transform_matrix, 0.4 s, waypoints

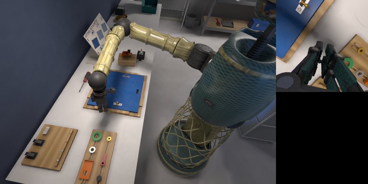R 675 -356 127, 2 0 -100, 38 92 1, 10. Base. Camera 828 136 873, -41 -49 -77, -81 59 5
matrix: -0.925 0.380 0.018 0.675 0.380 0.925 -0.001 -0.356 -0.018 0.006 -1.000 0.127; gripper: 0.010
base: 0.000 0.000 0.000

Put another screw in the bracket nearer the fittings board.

matrix: -0.989 0.146 0.001 0.528 0.146 0.989 0.000 -0.378 -0.001 0.001 -1.000 0.108; gripper: 0.000
